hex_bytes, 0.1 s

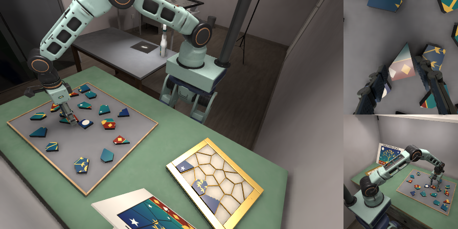R -415 590 515, 0 100 0, -70 0 71, 56. Base. Camera 628, 8 71 70, 99 -11 0

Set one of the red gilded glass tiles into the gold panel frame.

7F97FC805800800800979800800800
